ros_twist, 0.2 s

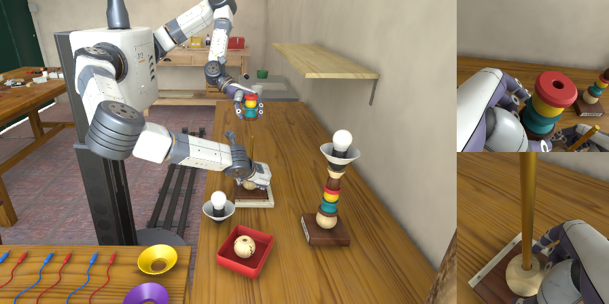R 532 -168 58, -25 48 -84, 89 46 0, 45, tips 16 6 124, 15 87 125, 7 44 68, -10 41 60, -21 40 55. L 510 -50 249, 24 -73 -64, -95 -31 0, 30, tips 14 -15 124, 14 -77 125, 7 -45 63, -10 -43 56, -22 -42 51. Base. Camera 576 -1014 588, -13 89 -45, 99 15 1

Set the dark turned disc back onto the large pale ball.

right_twist: {linear: {x: 0.000, y: 0.000, z: 0.000}, angular: {x: 0.00, y: 0.00, z: 0.00}}
right_gripper: {position: 0.046}
right_thumb: {thumb_x: 0.000, thumb_y: 0.000, thumb_z: 0.000}
right_index: {index_x: 0.000, index_y: 0.000, index_z: 0.000}
right_middle: {middle_x: 0.000, middle_y: -0.004, middle_z: 0.019}
right_ring: {ring_x: 0.000, ring_y: -0.003, ring_z: 0.014}
right_little: {little_x: -0.001, little_y: -0.002, little_z: 0.000}
left_twist: {linear: {x: 0.000, y: 0.000, z: 0.000}, angular: {x: 0.00, y: 0.00, z: 0.00}}
left_gripper: {position: 0.015}
left_thumb: {thumb_x: 0.000, thumb_y: 0.000, thumb_z: 0.000}
left_index: {index_x: 0.000, index_y: 0.000, index_z: 0.000}
left_middle: {middle_x: 0.000, middle_y: 0.000, middle_z: 0.000}
left_ring: {ring_x: 0.000, ring_y: 0.000, ring_z: 0.000}
left_little: {little_x: 0.000, little_y: 0.000, little_z: 0.000}
cmd_vel: {linear: {x: 0.000, y: 0.000}, angular: {z: 0.00}}
